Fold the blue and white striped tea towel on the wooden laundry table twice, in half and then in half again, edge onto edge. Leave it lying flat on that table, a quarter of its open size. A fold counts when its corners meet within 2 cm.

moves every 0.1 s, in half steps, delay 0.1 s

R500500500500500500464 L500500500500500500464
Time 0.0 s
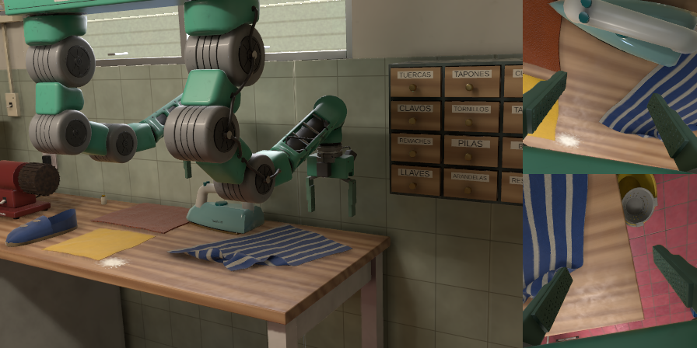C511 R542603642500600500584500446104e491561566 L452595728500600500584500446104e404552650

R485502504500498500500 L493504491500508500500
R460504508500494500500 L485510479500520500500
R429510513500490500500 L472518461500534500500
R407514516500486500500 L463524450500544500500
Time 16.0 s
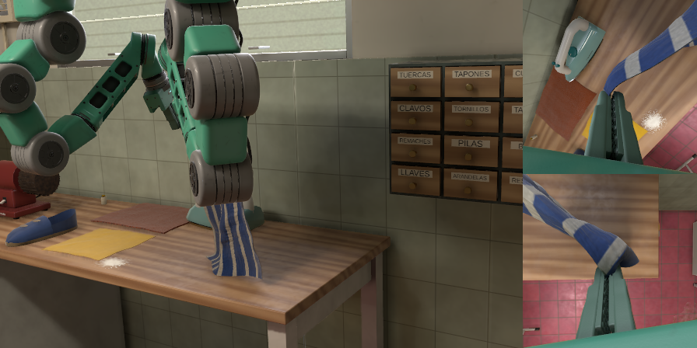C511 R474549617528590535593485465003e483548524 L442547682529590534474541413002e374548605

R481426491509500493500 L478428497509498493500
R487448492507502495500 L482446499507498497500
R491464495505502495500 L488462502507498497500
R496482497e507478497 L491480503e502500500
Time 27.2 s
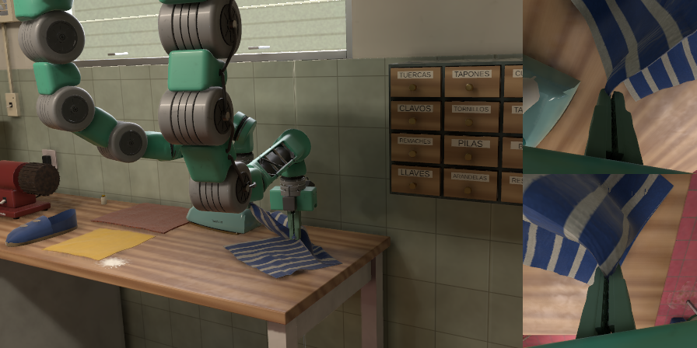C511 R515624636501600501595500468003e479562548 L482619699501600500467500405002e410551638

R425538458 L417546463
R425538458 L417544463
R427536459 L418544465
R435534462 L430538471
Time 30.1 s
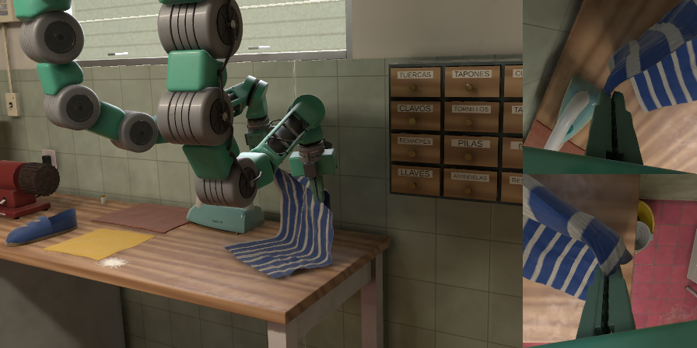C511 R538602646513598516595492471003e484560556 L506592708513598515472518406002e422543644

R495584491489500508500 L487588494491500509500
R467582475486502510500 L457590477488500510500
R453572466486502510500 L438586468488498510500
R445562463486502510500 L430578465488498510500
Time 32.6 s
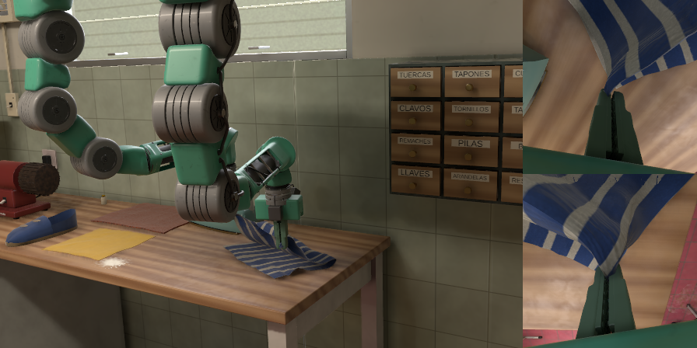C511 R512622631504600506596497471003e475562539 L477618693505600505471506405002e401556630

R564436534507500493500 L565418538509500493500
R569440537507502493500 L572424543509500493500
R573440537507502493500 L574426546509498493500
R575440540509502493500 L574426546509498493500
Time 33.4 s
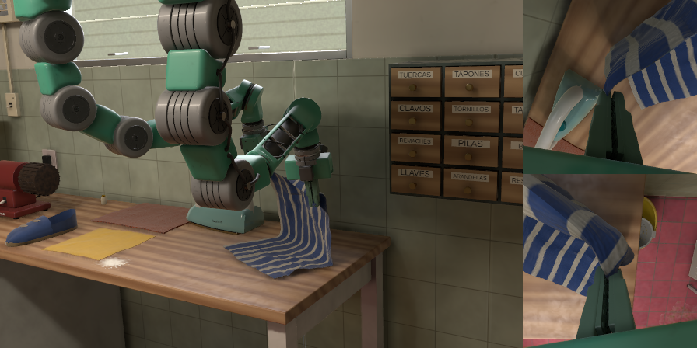C511 R536601645512598516596493471003e484560555 L503592707512598515471518406002e421544643

R529576510493502505500 L522578513493498503500
R490590486489502508500 L481598491489498508500
R464584472487500508500 L455596477488498510500
R447570464489500508500 L436584468489500508500
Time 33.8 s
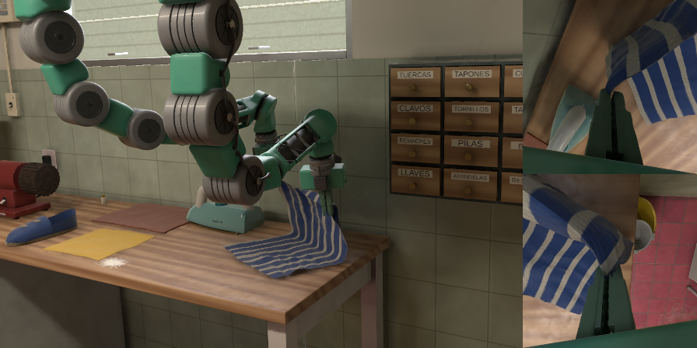C511 R540613646509599511596495471003e485560558 L506606708509599511471513405002e423545645

R436564458489500508500 L425578462489500508500
R430558455489502508500 L419572459491500509500
R428556455489502508500 L419570459493498509500
R428556455 L419570459493498507500
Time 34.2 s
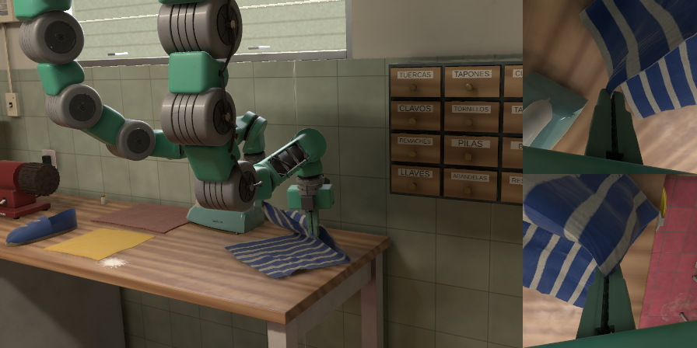C511 R528624639504600505596497472003e481562552 L492620701504600504470505405002e414552640

R428554455495500505500 L421570460
R430552457495500503500 L423568462497500504500
R435550460 L428566465498500502500
R447544466498502502500 L441554473498500502500
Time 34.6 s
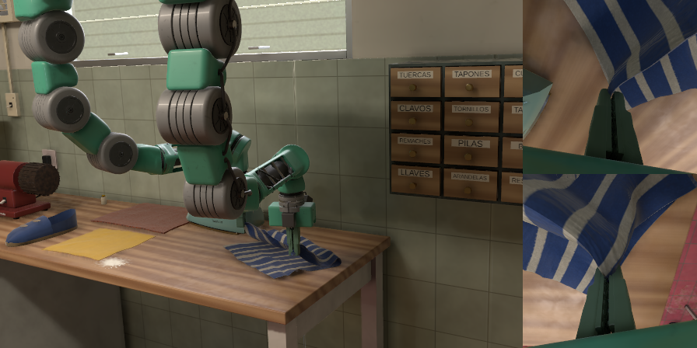C511 R514633632501600501596499472003e476563543 L478632693501600501470501404002e404557632

R460536474498502502500 L455544479
R472530482 L470530487500498502500
R482524487 L477522492
R491516491 L486514498
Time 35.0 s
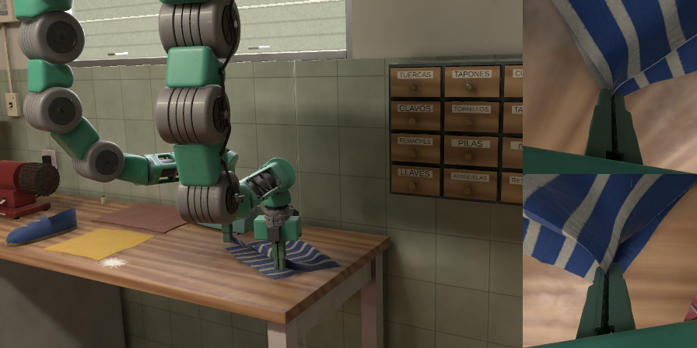C511 R507639628501600500596499472003e475564539 L471639689501600500471500404002e399559629

hold
L498504502
hold
hold
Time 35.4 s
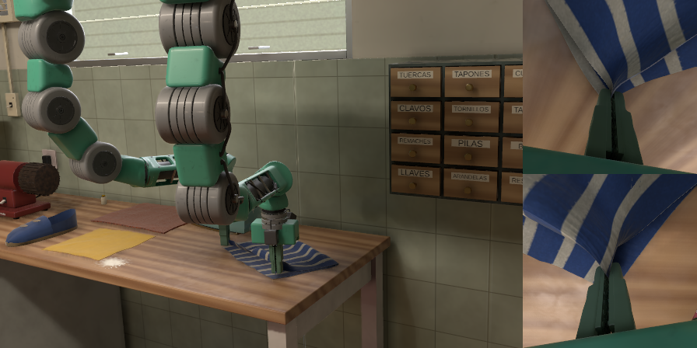C511 R506640627501600501596499472003e475564538 L470640689501600500471500404002e398560628

R495496491 L490492500
R490488486 L484486500
R488492484 L484488500
R496502489 L490500502
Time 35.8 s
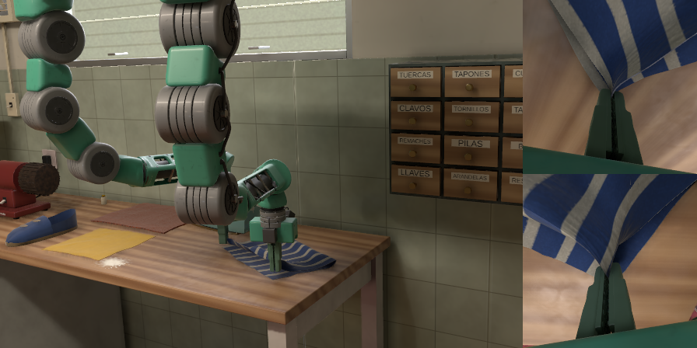C511 R504638626501600501596500472003e474563536 L468638688501600500471500404002e397560627

R503514492 L499510508
R509520497 L501516508
L501514508
L499508506
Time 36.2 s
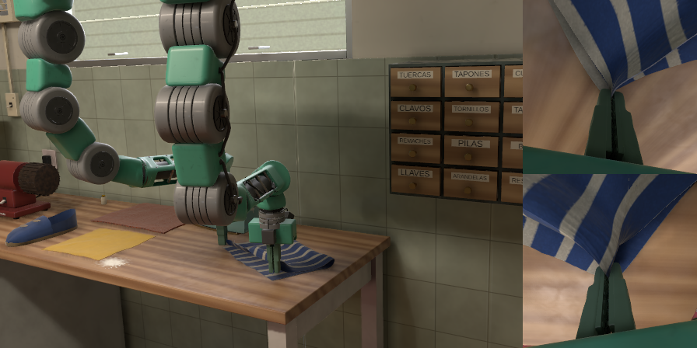C511 R505640626501600501596500472003e474564537 L468640688501600500470500404002e397560628

R503506494
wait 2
R503504494498502500540 L497500506502498500540
R503504494498502500540 L497498506502498500540
R503502494498502500540 L497498506500500500540
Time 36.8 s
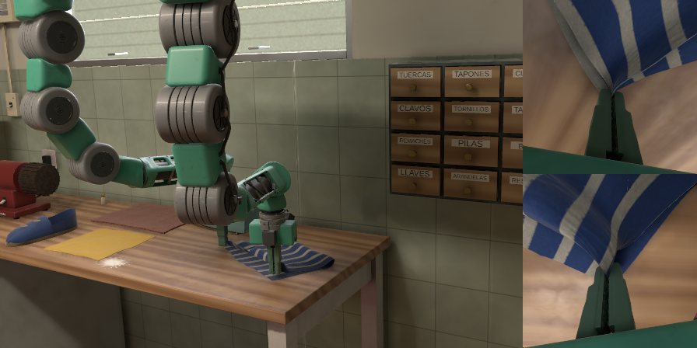C511 R505640626501600501596500472003e474564537 L468640688501600500471500404002e397560627

R503500494498502500540 L497496506500500502540
R502484498500502500535 L500486500500498502540
R502466500 L500468500500498500540
R500440500 L500440500500500500500
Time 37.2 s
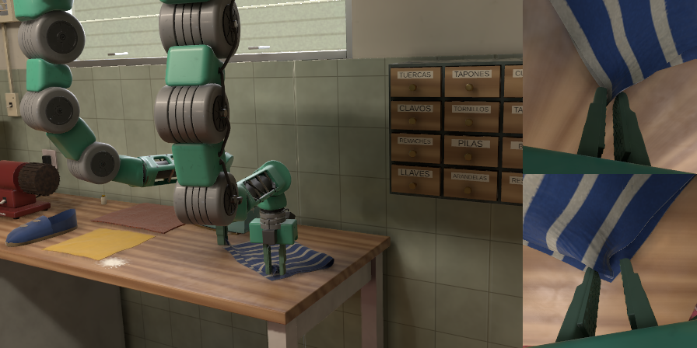C511 R505637625501600500596499471034e474563536 L468637689501600500471500404019e397560627

R498422500 L500420500
R500410502 L500410500
R500416500 L500416500
R500428500 L500430500
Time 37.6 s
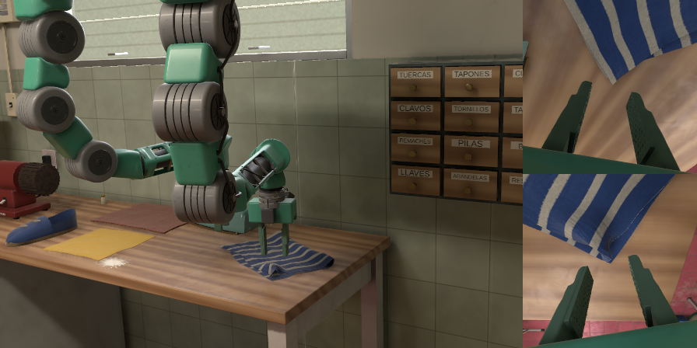C511 R505622625501600501596499471045e474562535 L468622689501600500471500404044e396558627

R500446500 L500444500
R500468500 L500468500
R500488500 L500486500
hold
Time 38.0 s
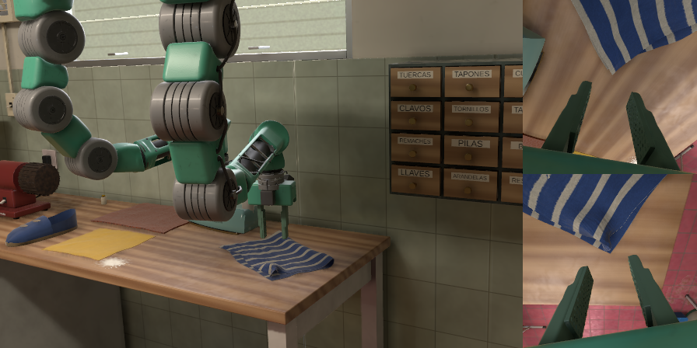C511 R505614625501600500596499471045e474561536 L468614689501600500471500404044e396557627

hold
hold
R507500505500482500518 L512500502500494500518
R516500513500464500500 L524500504500488500500
R525500520500444500500 L540500506500482500500
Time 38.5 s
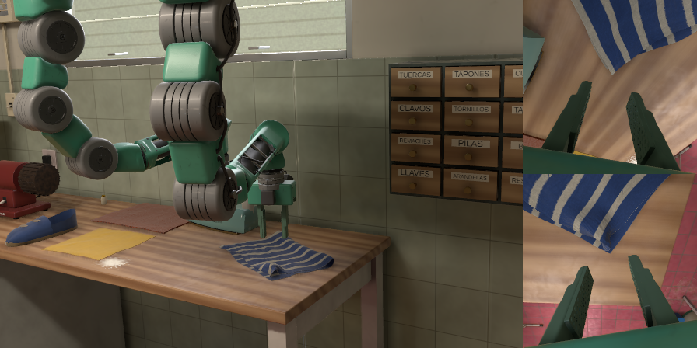C511 R506615626501600500598499481045e474561537 L470615689500600500474500403044e398557628

R531500525500434500500 L545500509500480500500
R533504525500426500500 L549504510500478500500
R533504525500424500500 L549504510500476500500
R533506525500424500500 L549506508500476500500
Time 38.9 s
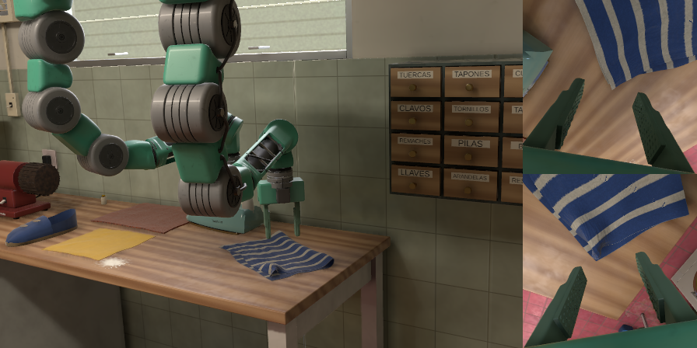C511 R512615631500600500597499526063e476561543 L478615691500600500488500401062e404555632

R533506525500424500500 L549506508500476498500
R533508525500424500500 L549508510500476498500
R533510525500424500500 L551510510500476500500
R533512525500426500500 L549512510500476500500
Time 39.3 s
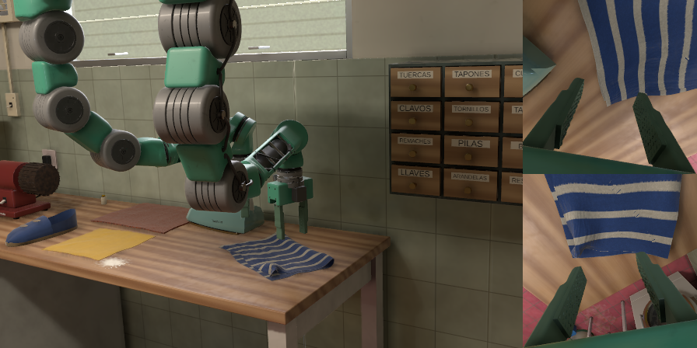C511 R518617635500600500573500568063e479560549 L488617692500600500504500400062e411553636

R533512525500424500500 L551512508500478500500
R533514525500424498500 L549514508500478498500
R533516525500424498500 L551514508500478500500
R533518525500426500500 L549518510500476500500
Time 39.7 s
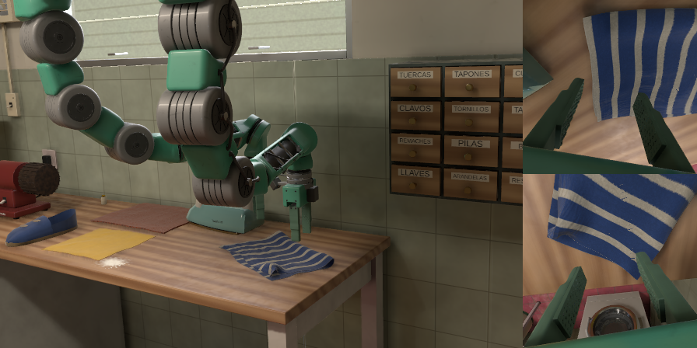C511 R524619640501600500532500595063e482559555 L497619694500600500518500402062e419550640

R533518525500424500500 L549518510500476500500
R533520525500424500500 L549520510500476498500
R531522523500426500500 L547522507500478498500
R529520523500434500500 L545520507500480498500
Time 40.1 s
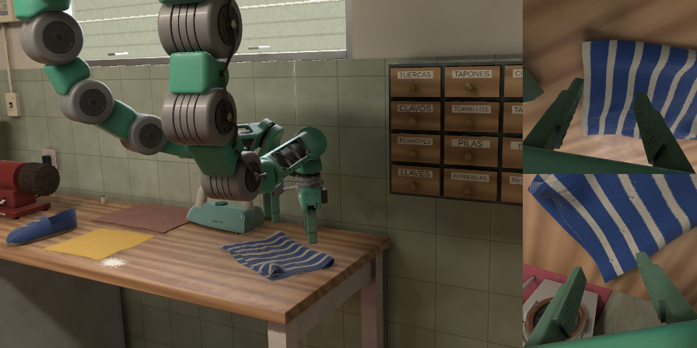C511 R530623645500600500484500599063e486558561 L506623695500600500533500406062e428545645

R525520520500444498500 L537520508500482500500
R514534512502466500500 L523532506500488500500
R505550505502484500500 L508548501
R500552500 L500552500
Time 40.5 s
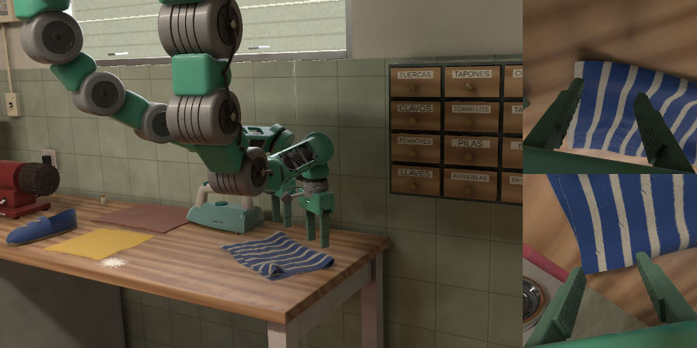C511 R534629647500600500459500591063e488557565 L512629697500600500541500409062e435539648

R500544500 L498546498
R500534500 L502534502
R502528500 L502528500
R500522500 L500524500
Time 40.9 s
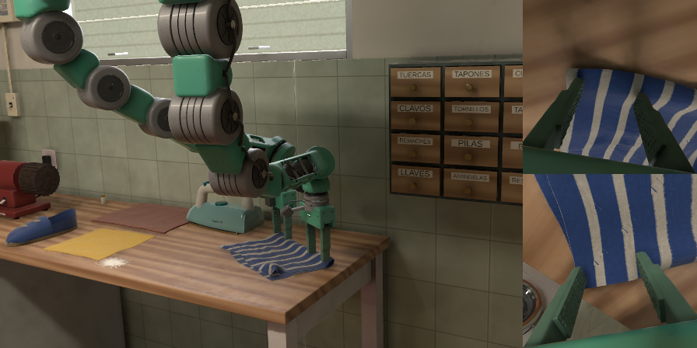C511 R534637647500600500458500591063e489558565 L511636696500600500541500409062e438536650

R500522500 L500522500
hold
L500506500
R500500500
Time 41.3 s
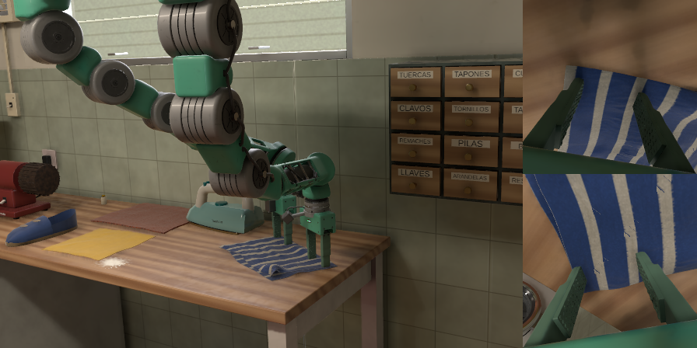C511 R534639647500600501459500591063e489558566 L511639696500600500541500409062e439534651

hold
hold
R500474500500500500534 L500474500500500500534
R500444502 L500444498
R494412511 L494414487
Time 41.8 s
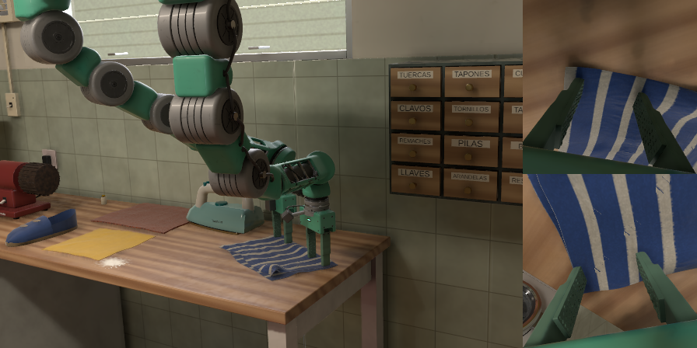C511 R534635647500600501459499591063e488558565 L512635696501600500541500409062e437537649

R488406523 L482404471
R482416540 L465416440
R476440549 L450440414
R473458559e504490525 L439460394e416548429
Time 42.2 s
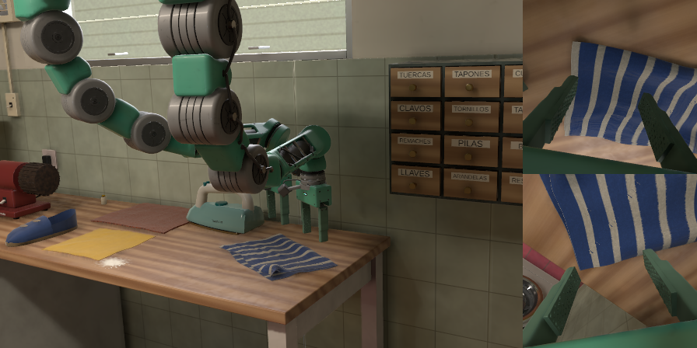C511 R531619654500600501459499591088e489555568 L506619687501600500541500409085e424548639

R468466562 L438468391
R470468566 L437470393
R470470566 L439472394
R473474557 L446474403
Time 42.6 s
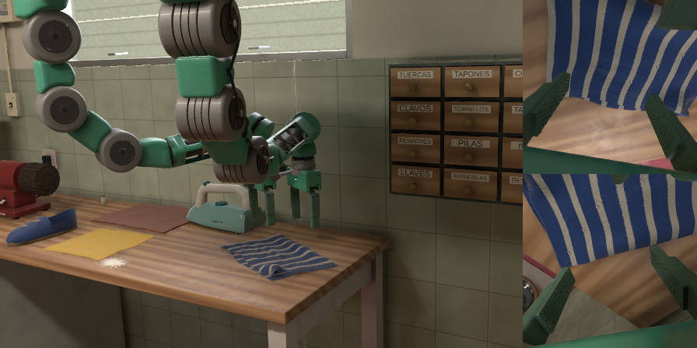C511 R525613665500600500459500591097e490552577 L495613667501600500541500409096e408555627

R479478547 L454478418
R487484530 L473486451
Re500480512
L499500496
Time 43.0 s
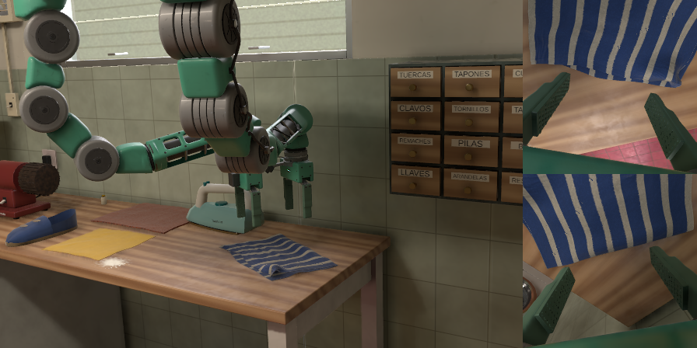C511 R522610672500600500459500591097e490549583 L489610657501600500541500409096e400557623

hold
hold
hold
R506526503 L500526498
R510552503 L500552498
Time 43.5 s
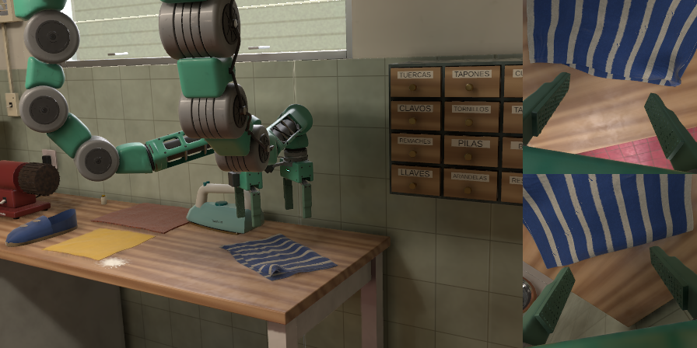C511 R522610672500600501459500591097e490548583 L489610657501600500541500409096e400557623

R514584504 L499584496
R516596504 L498596498
R514596504 L498596498
R510584503 L498584498
